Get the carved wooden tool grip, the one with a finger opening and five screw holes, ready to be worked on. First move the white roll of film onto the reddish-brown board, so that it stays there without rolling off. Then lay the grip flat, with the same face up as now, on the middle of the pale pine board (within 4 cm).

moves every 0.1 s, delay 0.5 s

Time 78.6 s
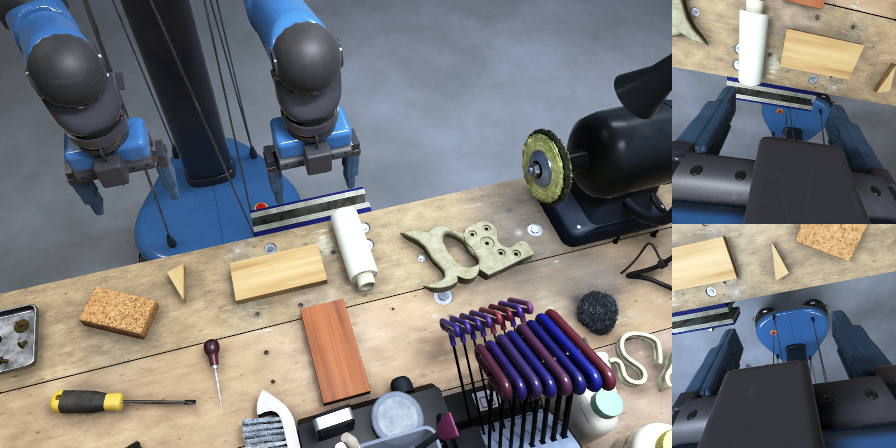C557 R433656359500600500403500474094e391621423 L496656364500600500403500474094e476618439

hold
R500502501 L500501500
R500507501e500507500 L500506500e500507500
R500513500e500514500 L500513500e500515500
R500519500e500519500 L500519500e500520500
R500523500e499521501 L500524500e500521501
R500525500e499521501 L500526500e500521501
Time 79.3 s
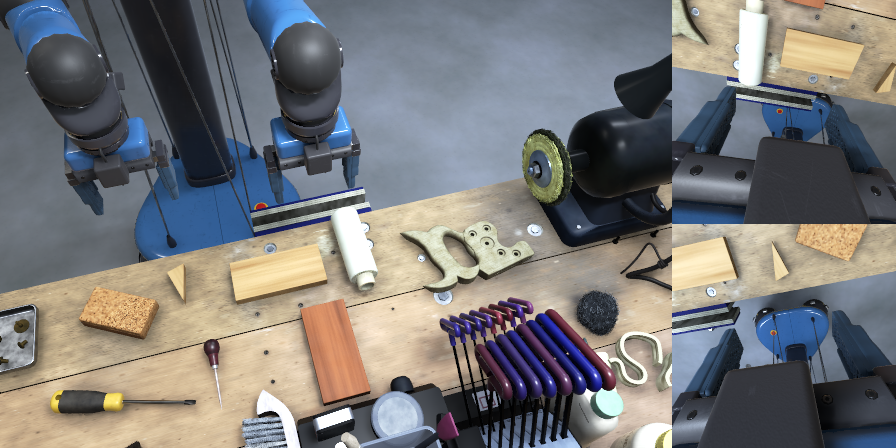C557 R433656359500600500403500474094e391621423 L496656364500600500403500474094e476618439

R500522500e500520500 L500522500e500520501
R500519500e500520500 L500518501e500520500
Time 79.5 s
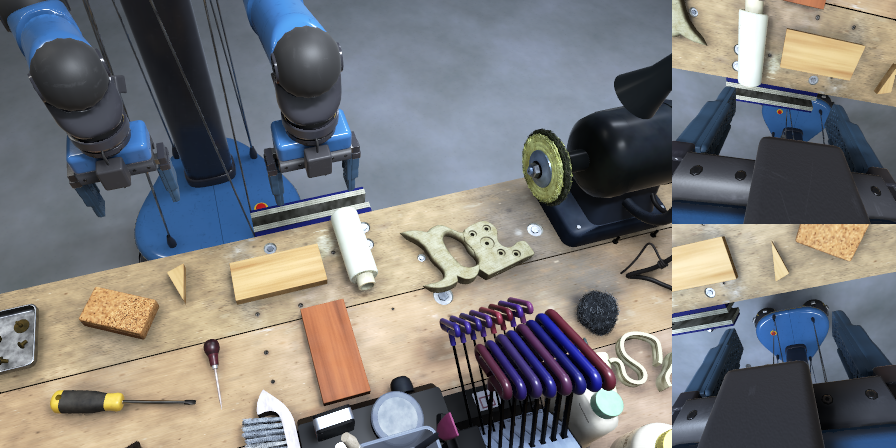C557 R433658359500600500403500474094e391623423 L496658364500600500403500474094e476619439

R500518500e500520500 L499518501e500520500
R500519500e500520500 L499519501e500520500
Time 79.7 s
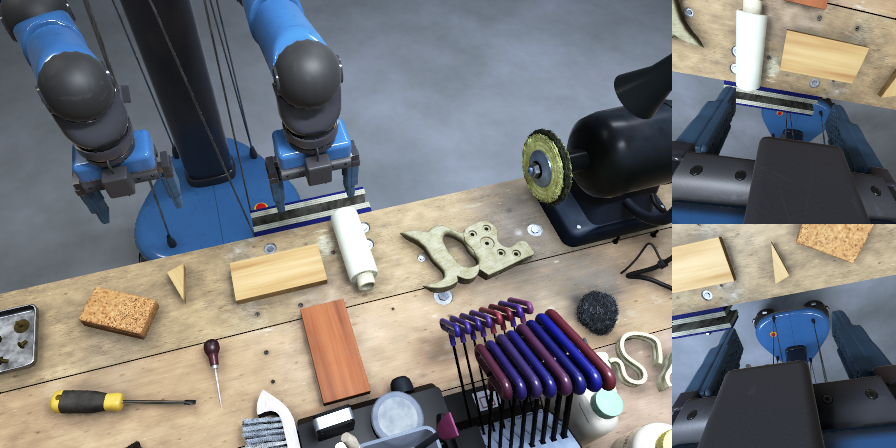C557 R433663359500600500403500474094e391627423 L496663364500600500403500474094e476623439

R500519500e500520500 L500519500e500520500
R500520501e500521500 L500520500e500520500
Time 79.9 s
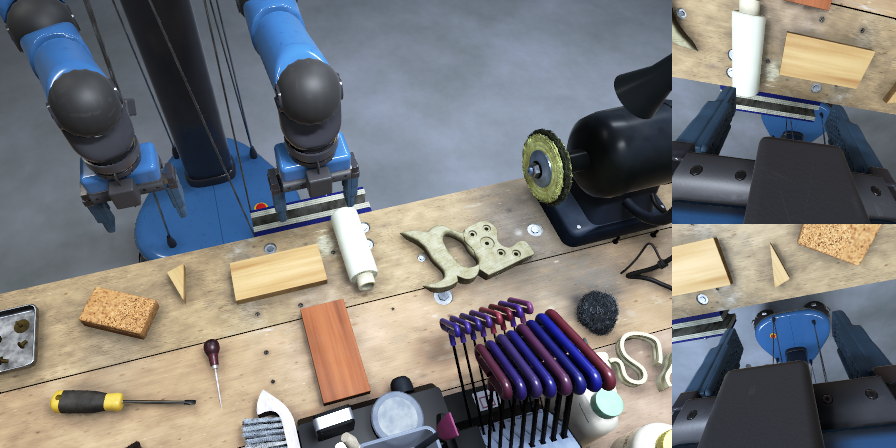C557 R433669359500600500403500474094e391632423 L496669364500600500403500474094e476628439

R500519501e500521500 L500520500e500520500
R500519500e500520500 L500519500e500520500
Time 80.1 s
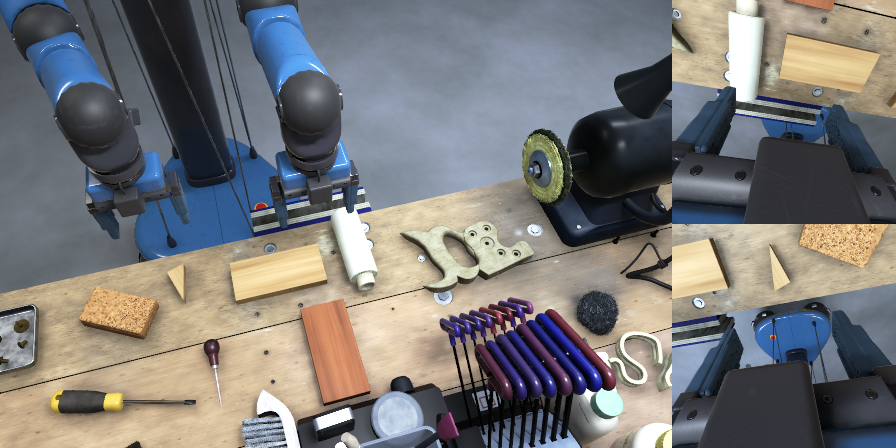C557 R433673359500600500403500474094e391636423 L496673364500600500403500474094e476632439

R500519500e500520500 L500519501e500520500
R499517500e500520500 L500517501e500520500
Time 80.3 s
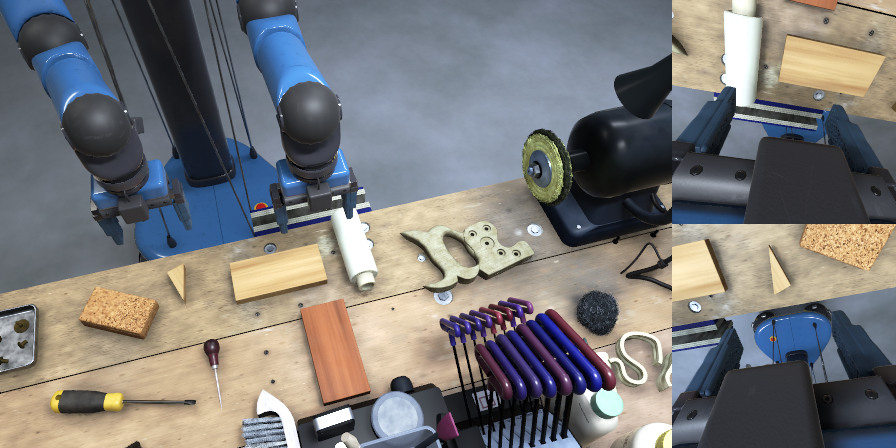C557 R433677359500600500403500474094e391641423 L495678364500600500403500474094e476637439

R499512500e501517499 L500512500e500517499
R500505500
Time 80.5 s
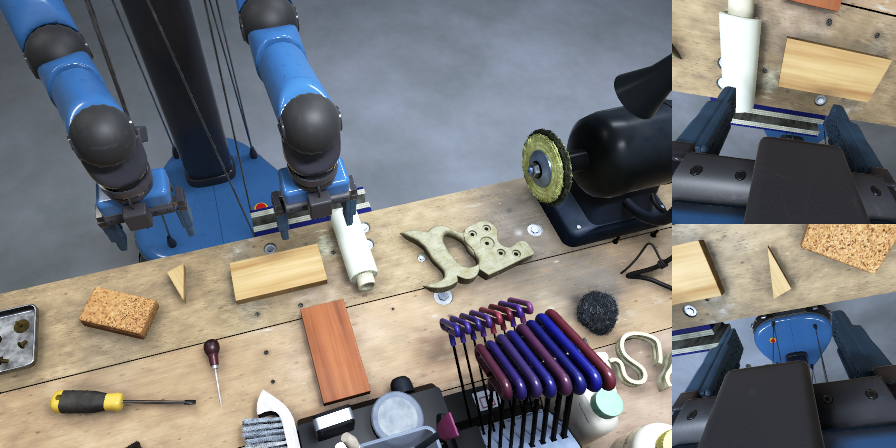C557 R433682359500600500403500474094e391645423 L496682364500600500403500474094e476641439

hold
hold
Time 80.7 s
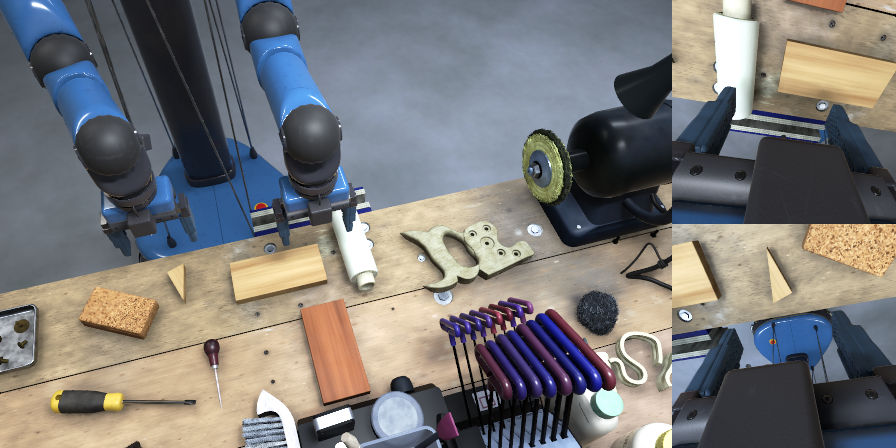C557 R433686359500600500403500474094e391650423 L496687364500600500403500474094e476646439

hold
hold
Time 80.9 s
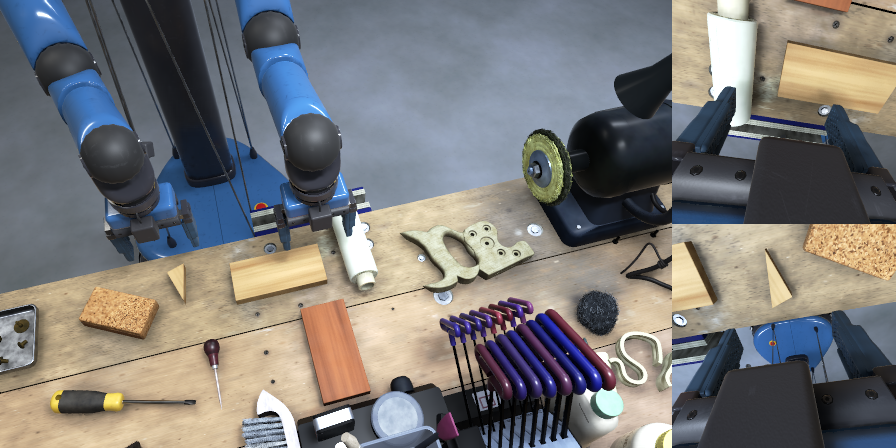C557 R433690359500600500403500474094e391654423 L496690365500600500403500474094e476650439

R497500499497500498500 L503501504496500499486
R493500497495500497500 L506502508492500498500
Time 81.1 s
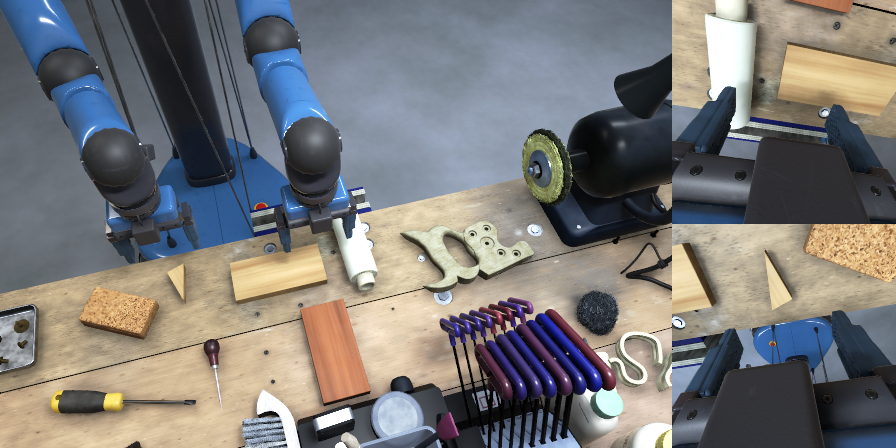C557 R433690359500600500403500474094e391656423 L496691364500600500403500474094e476653439

R485499495493500497500 L508503511489500497500
R476499492492500497500 L509502511486500496500
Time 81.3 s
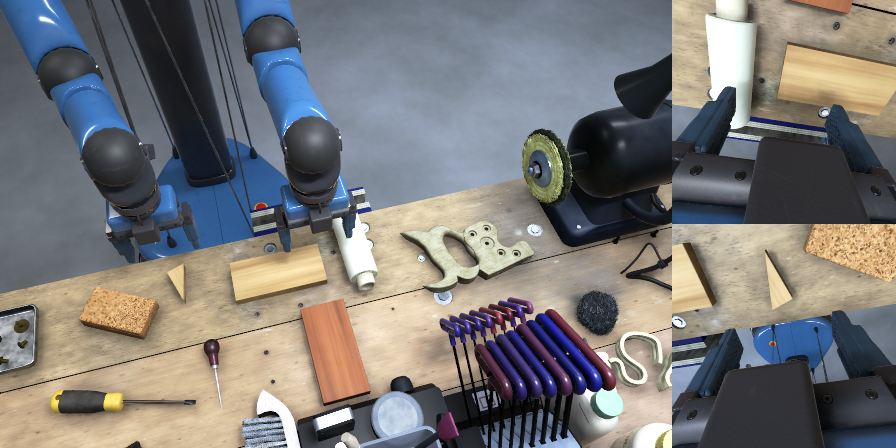C557 R433690359500600500403500474094e391656423 L496691364500600500403500474094e476652439

R469500490493500497500 L509501510484500496500
R466500490494500498500 L508501509483500495500
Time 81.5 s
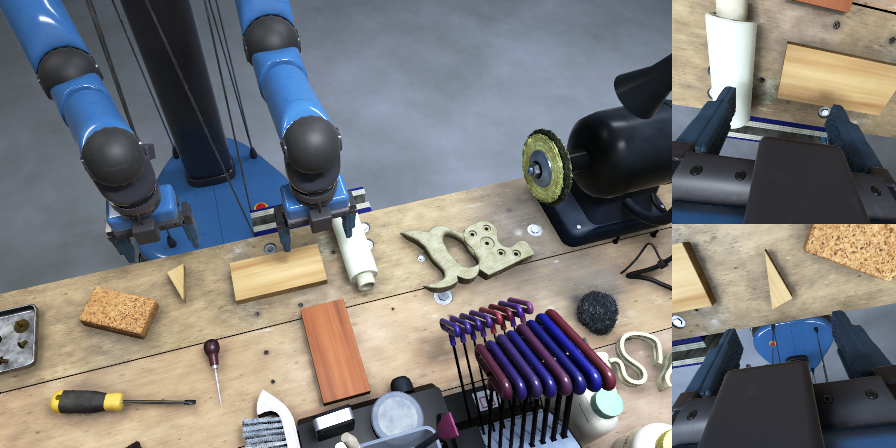C557 R433690359501600499403500474094e391656423 L496691364500600499403500474094e476652439

R469500490494500498500 L508501509483499495500
R475500492495500498500 L509501509483499495500
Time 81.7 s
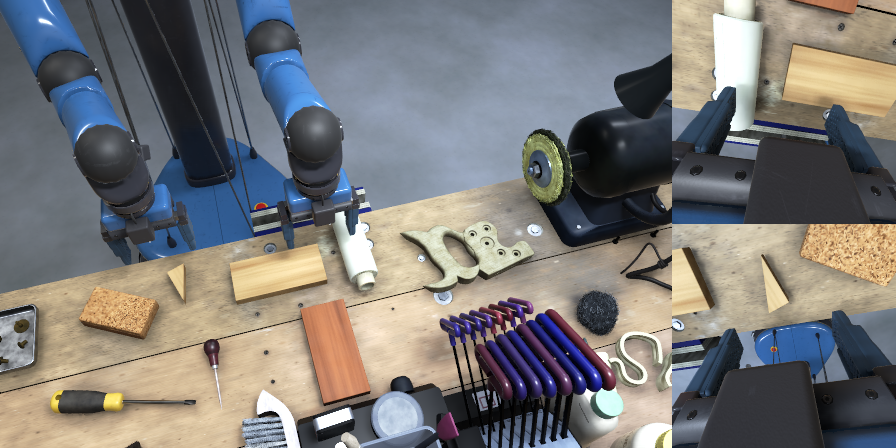C557 R430691358503600495403502474094e389659424 L497691366502600492403500474094e476657443

R481500495497500499500 L510501509483500496500
R487499497 L509500510484500496500
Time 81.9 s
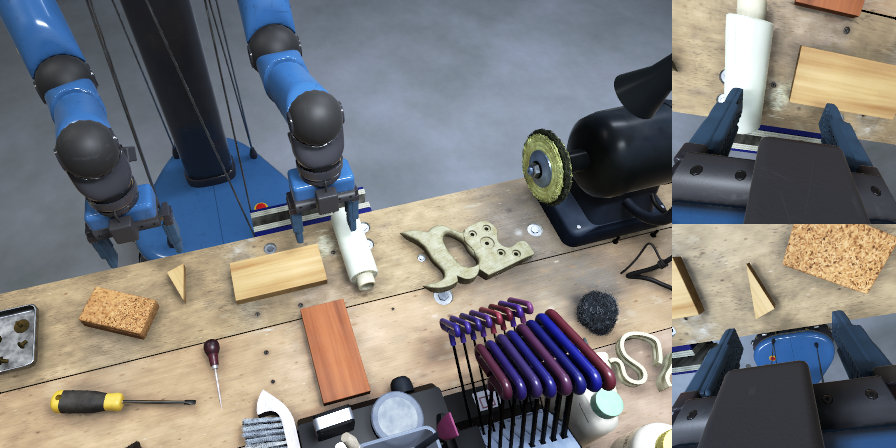C557 R424690356506599489403502474094e386662426 L500692369505598480403500474080e475664449

R493500498 L508499510487500496500
L508500510489500497500
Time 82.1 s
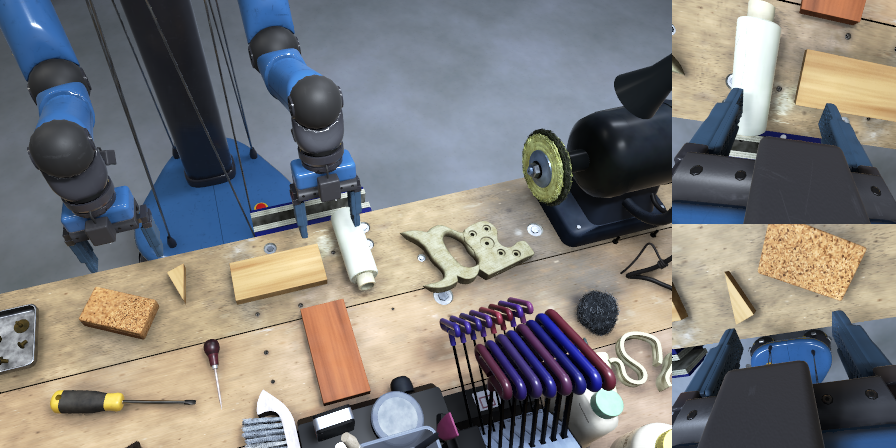C557 R417690354507598484404503474094e381666428 L501692371509594467403500474080e474670456

L508502510493500498500
L507502510497500499500
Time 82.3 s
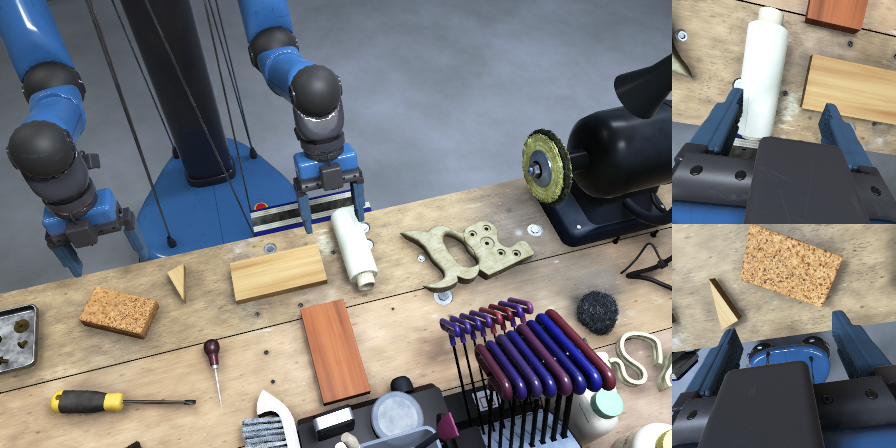C557 R412690352509598481404504474094e377668429 L503692373512589455404500473080e473676464

L504501506
L501500502
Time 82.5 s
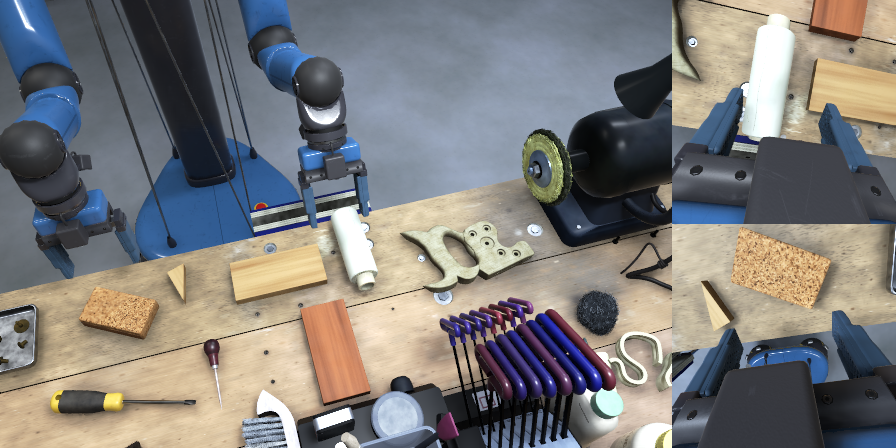C557 R409690351509598480404503474094e376669429 L505692375515582445404500473080e471680472

hold
hold
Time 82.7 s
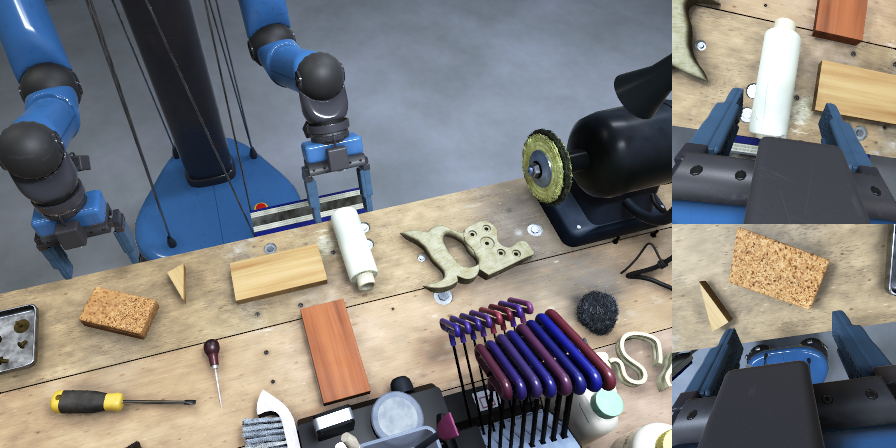C557 R409690351509598480404503474094e376669429 L507692377517578439404500474080e470682477

L501507495
L504515488
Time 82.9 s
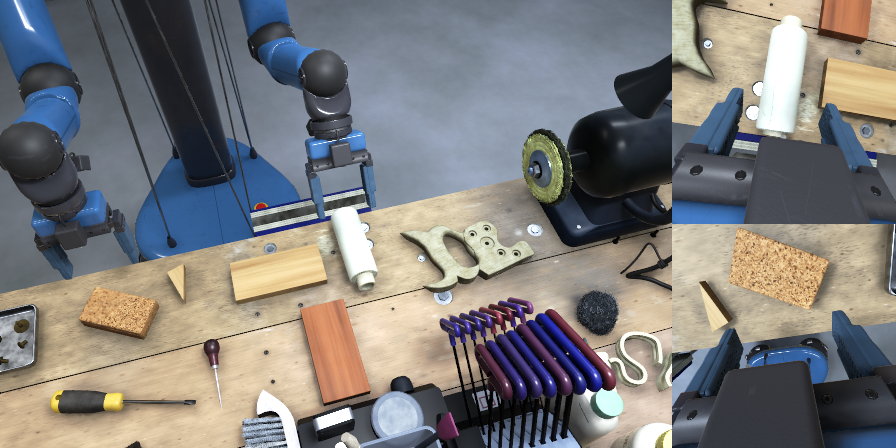C557 R409690351509598480404503474094e376669429 L509692379517577438404500474080e470684480

L505521483
L506524480
L505522482
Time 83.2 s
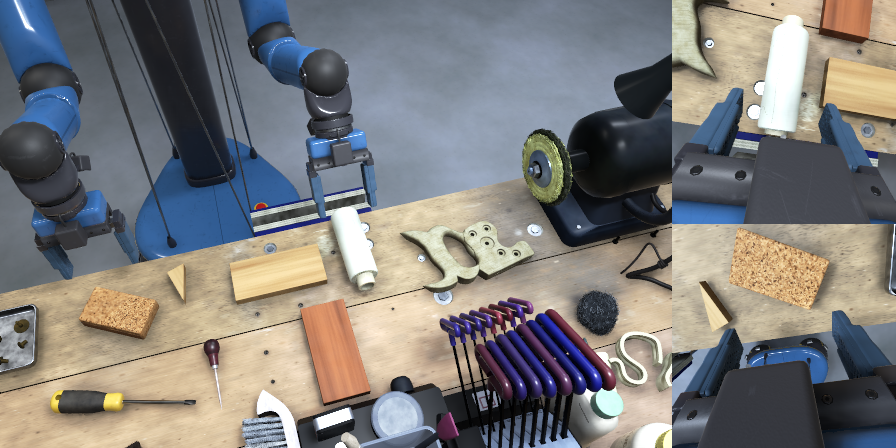C557 R409690351509598480404503474094e376669429 L509692379517577438404500474080e470684481

L504518486
L503512490
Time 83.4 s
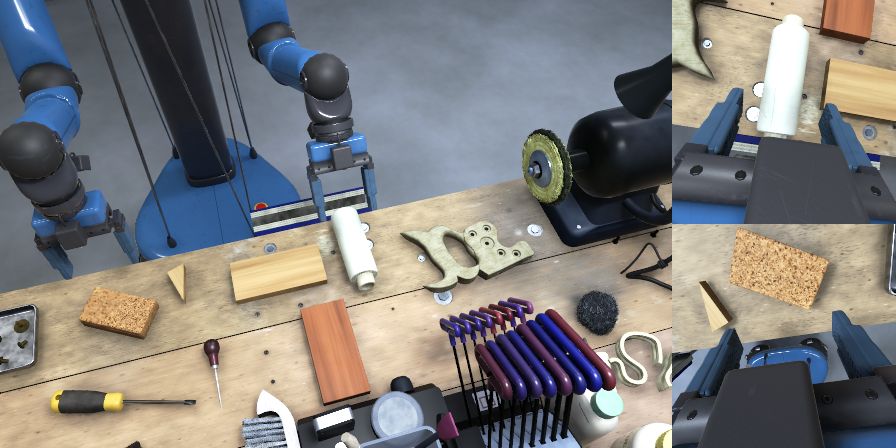C557 R409690351509598480404503474094e376669429 L509695378517577438404500474080e470684480

L501507494
L500503498
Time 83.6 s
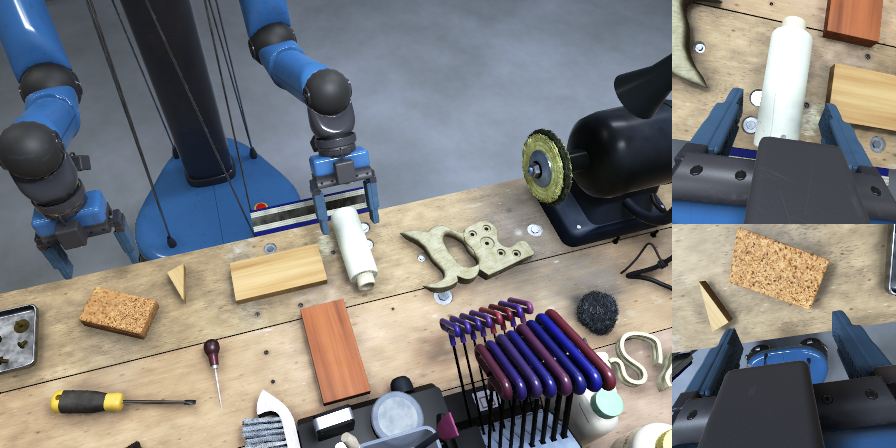C557 R409690351509598480404503474094e376669429 L510700374517577438404500474080e470683479

hold
L500500500
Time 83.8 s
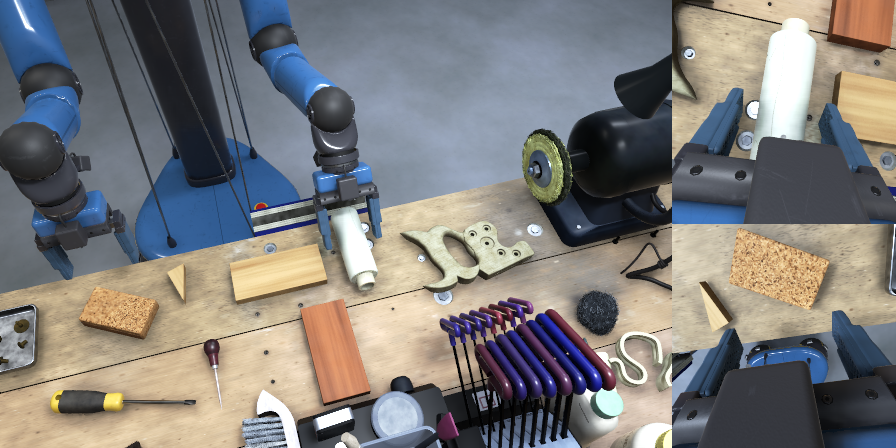C557 R409691351509598480404503474094e376669429 L511705370517577439404500474080e471682477

hold
L500500500500500500460
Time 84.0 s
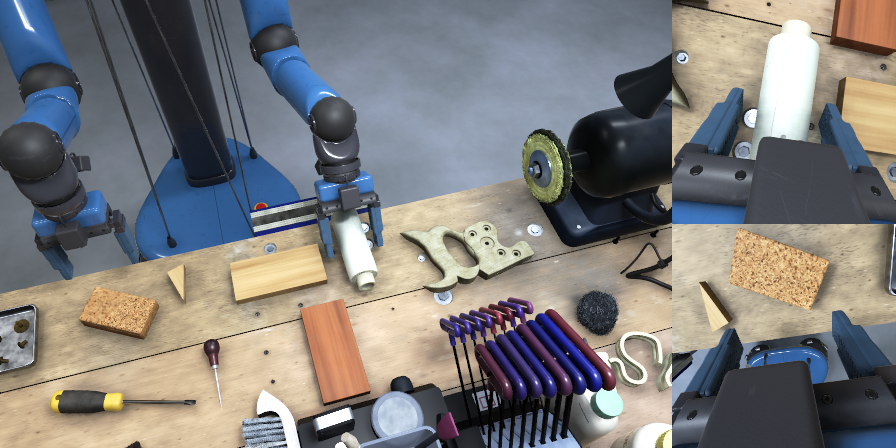C557 R409691351509598480404503474094e376669429 L512707368517577438404500474080e472681475

L500500501500500500460
L500499501500500500460
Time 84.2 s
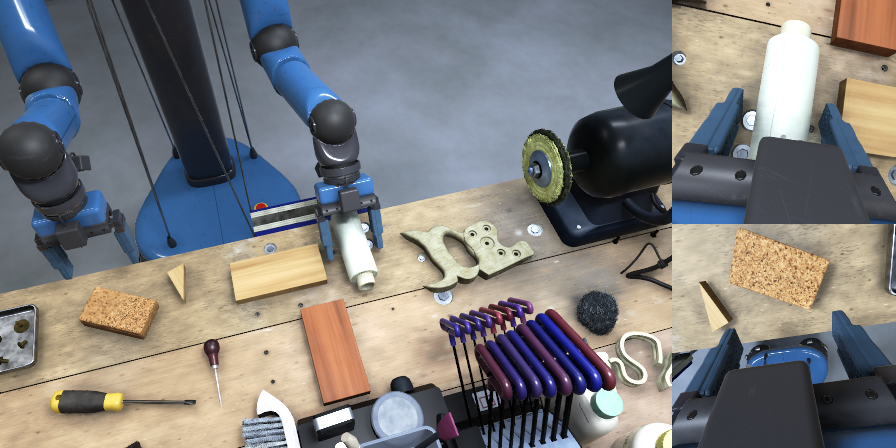C557 R409690351509598480404503474094e376669429 L512708367517577438404500474080e472681475

L500499500
L500500500500500500460
L500500500500500500460
L500500500500500500490
L500500500500500500490
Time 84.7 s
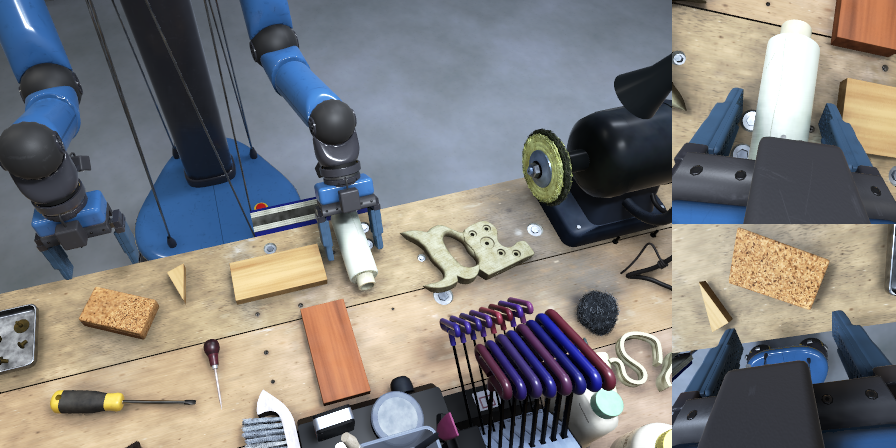C557 R409691351509598480404503474094e376669429 L512708367517577438404500474080e472681475

L500498500500500500490
L500491500
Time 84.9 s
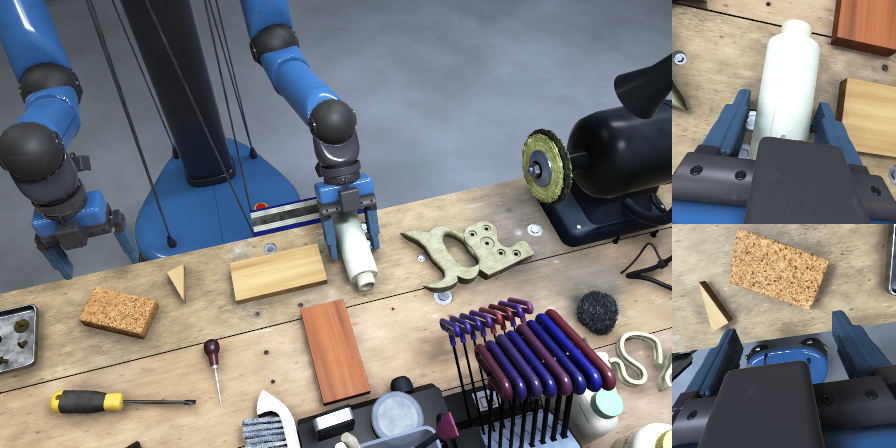C557 R409690351509598480404503474094e376669429 L512707367517577438404500474059e472681475

L499482497
L498475488
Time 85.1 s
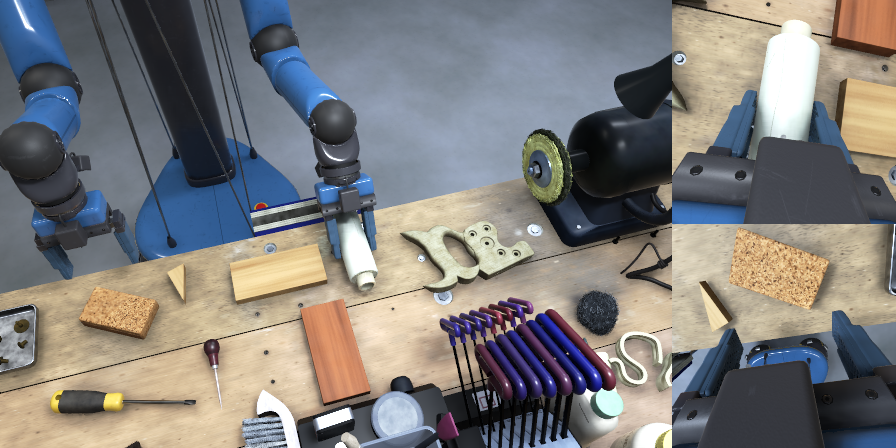C557 R409690351509598480404503474094e376669429 L512708367517577438404500474054e472681475

L495472477
L493479465
L492487456
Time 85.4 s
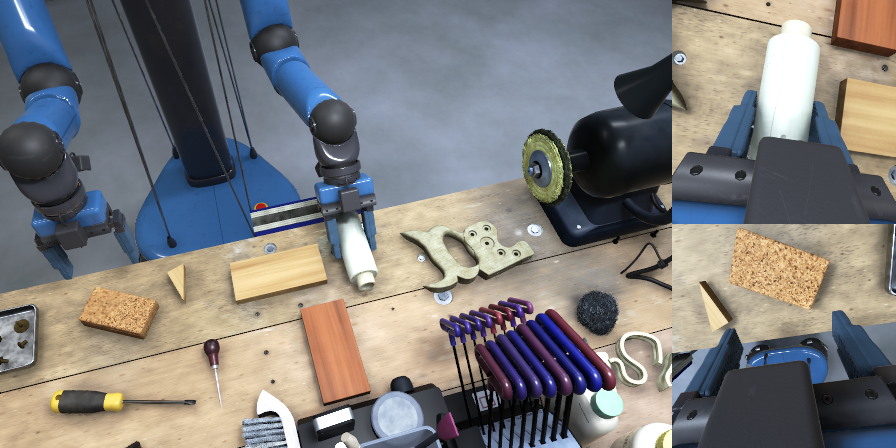C557 R409691351509598480404503474094e376669429 L512707367517577439404500474054e472681475

L491493452
L491496452499500500500
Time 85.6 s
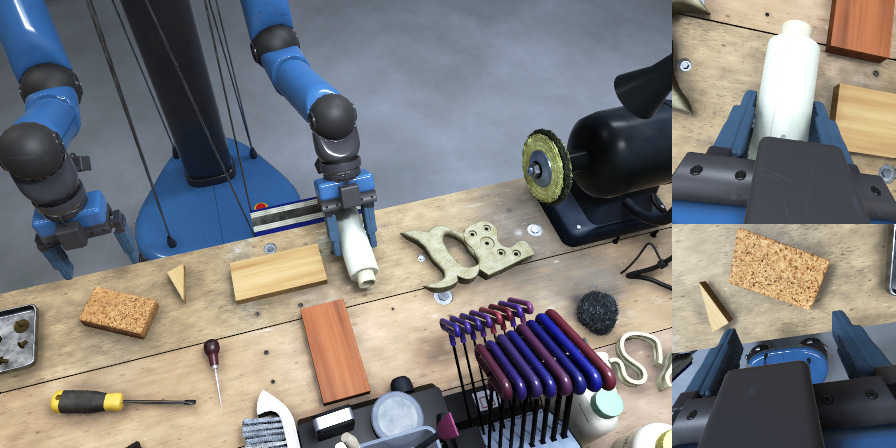C557 R409691351509598480404503474094e376669429 L512703366517577438404500474054e472681474

L491498454
L491498457
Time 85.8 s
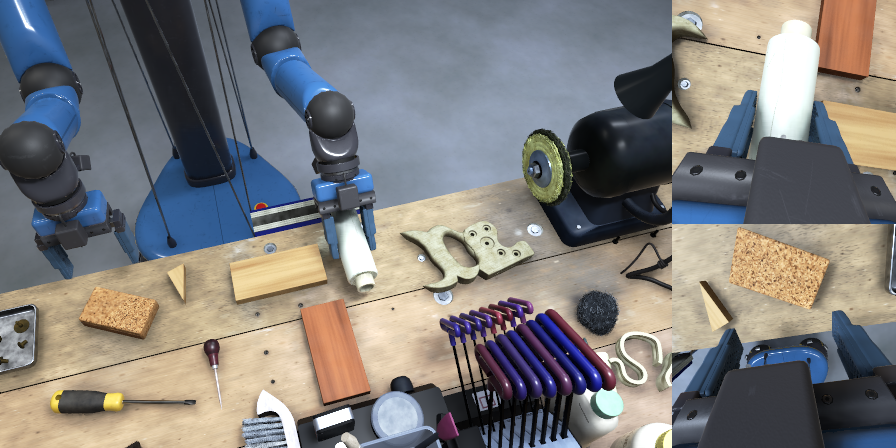C557 R409690351509598480404503474094e376669429 L511697360517577438404500474054e473678468

L492499463
L494501470
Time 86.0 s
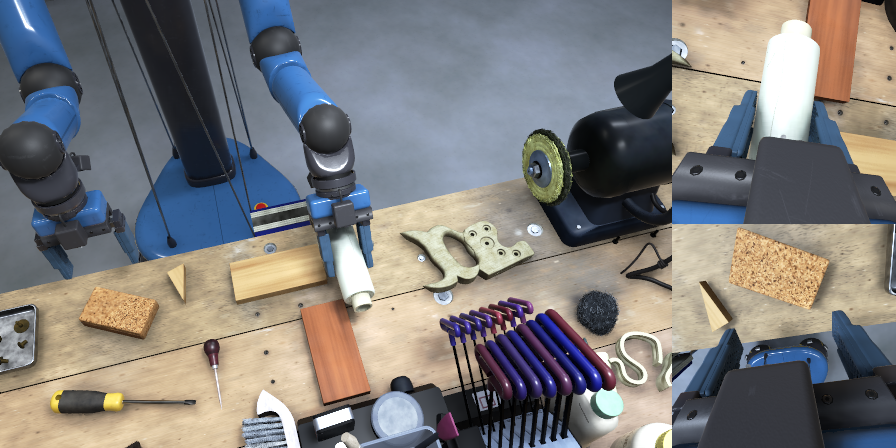C557 R409690351509598480404503474094e376669429 L509695349517577439404500474054e474673460

L496504479
L498505487
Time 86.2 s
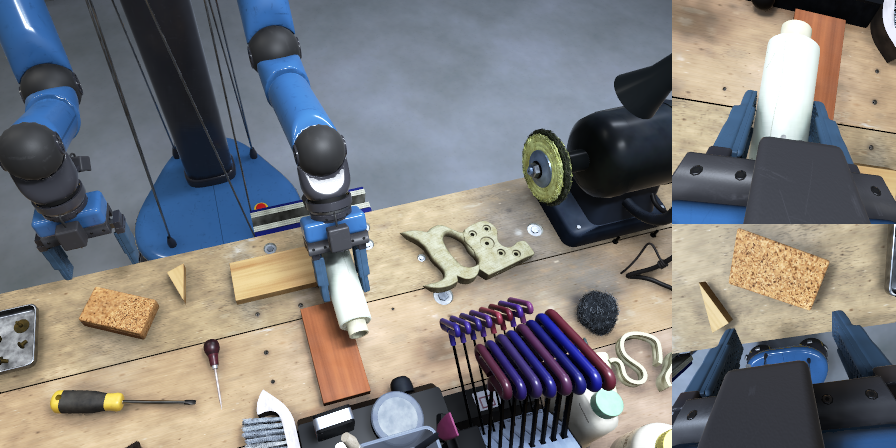C557 R409691351509598480404503474094e376669429 L507695338517577438404500474054e475666452

R500499501 L499503494
hold
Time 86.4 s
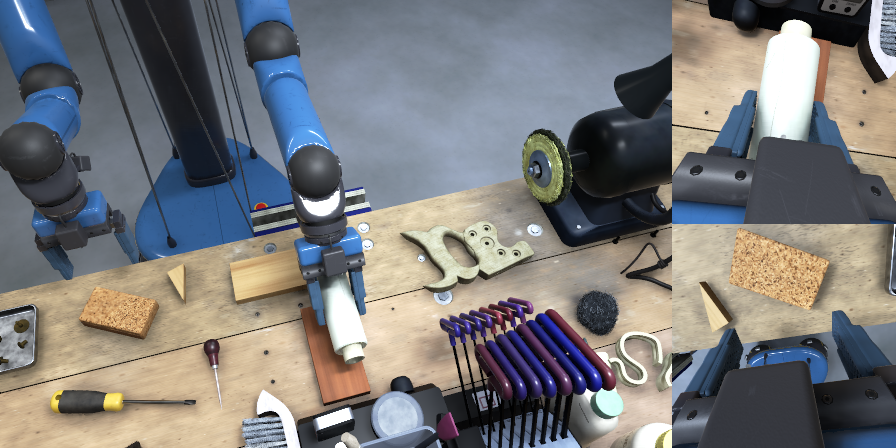C557 R409691351509598480404503474094e376669429 L505695329517577438404500474054e475659444

hold
hold
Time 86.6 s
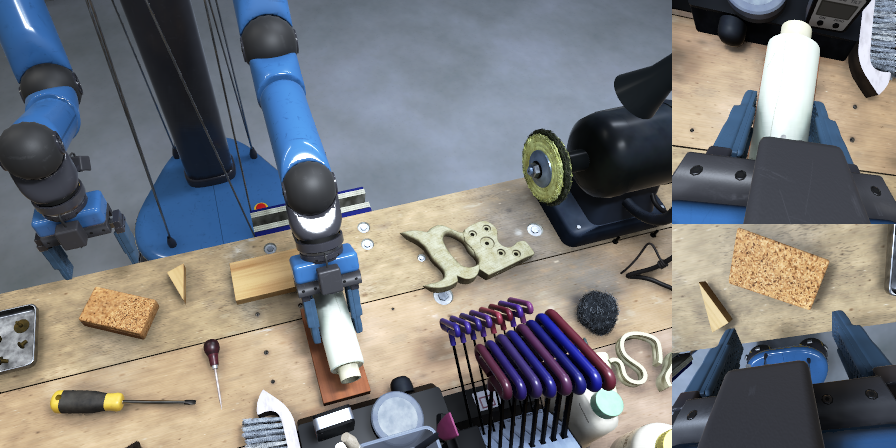C557 R409691351509598480404503474094e376669429 L504695323517577438404500474054e475651438

L500505501
L500511501
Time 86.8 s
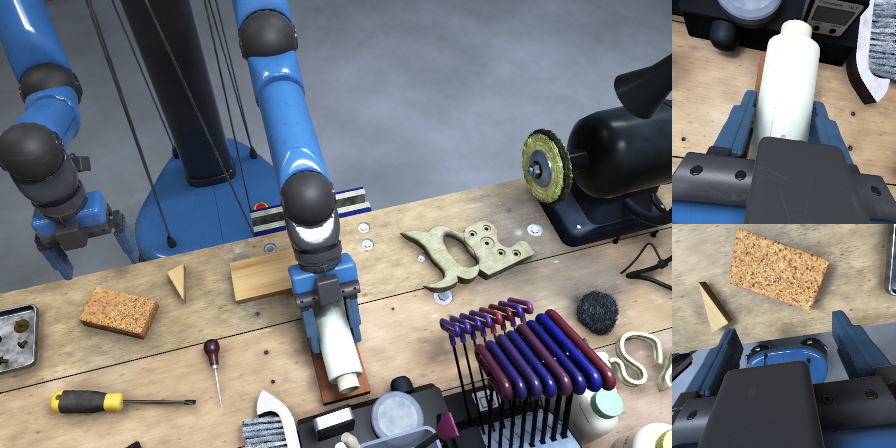C557 R409691351509598480404503474094e376669429 L504697320517577438404500474054e475647435

L500512501
L500509500
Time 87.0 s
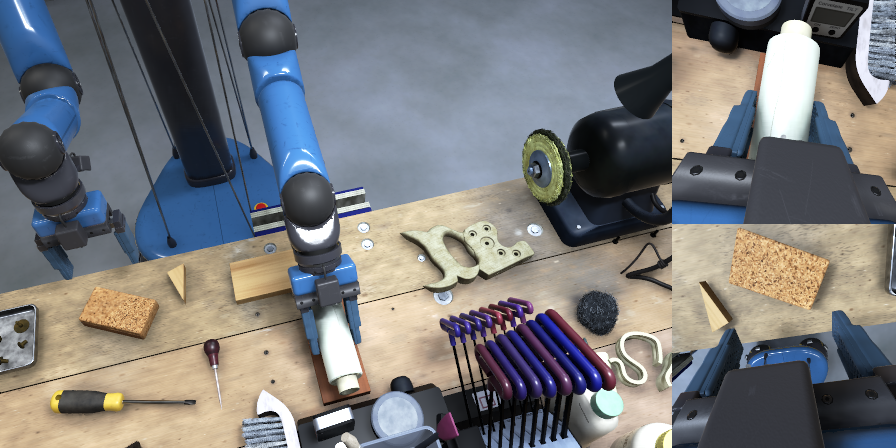C557 R409690351509598480404503474094e376669429 L504697320517577438404500474054e475646434

L500507500
L499504500
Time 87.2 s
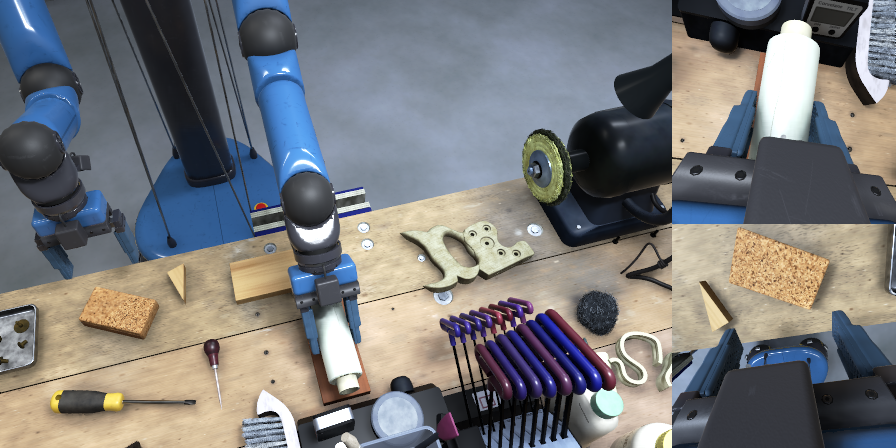C557 R409690351509598480404503474094e376669429 L504697320517577438404500474054e475646434

L499502501
hold
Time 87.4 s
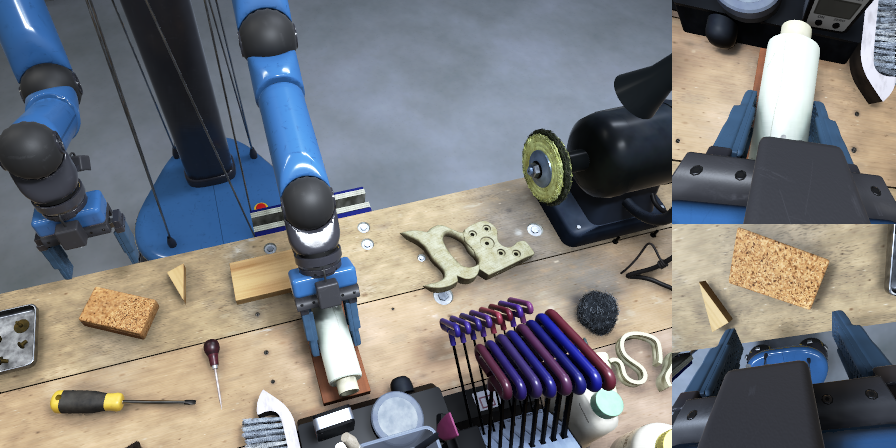C557 R409690351509598480404503474094e376669429 L504700320517577438404500474054e475646434

L500500501
hold
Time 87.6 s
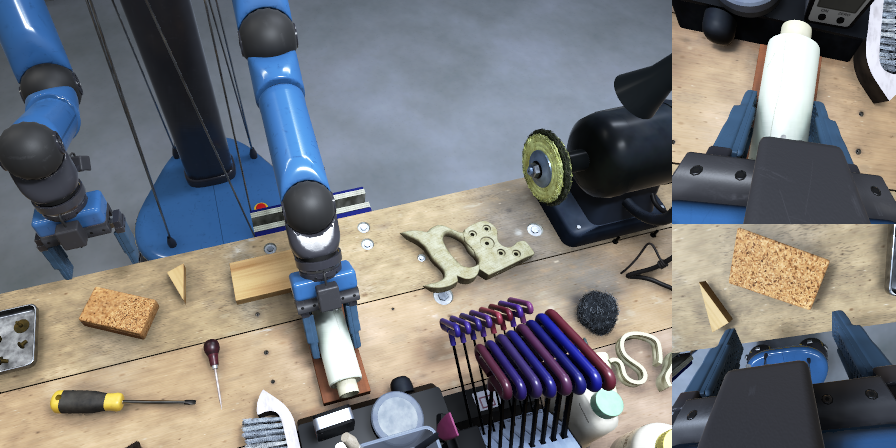C557 R409690351509598480404503474094e376669429 L504702320517577438404500474054e475645434

L500500501500500500519
hold
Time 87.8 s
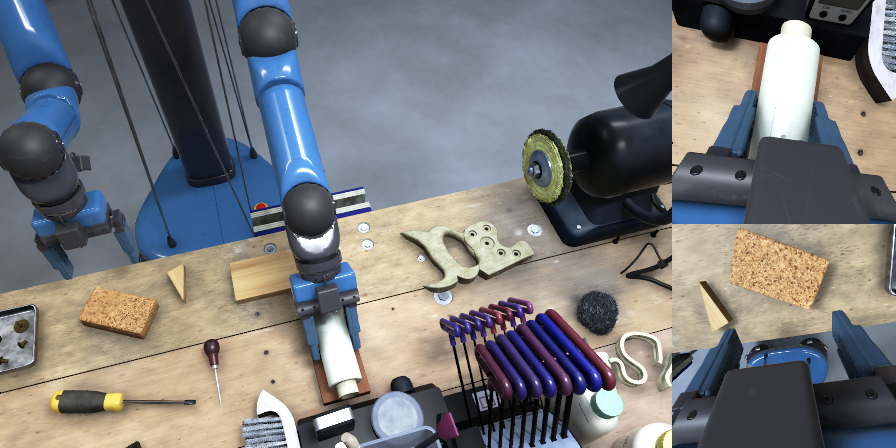C557 R409690351509598480404503474094e376669429 L504703320517577438404500474054e475644433

hold
L500500500
L500500500
hold
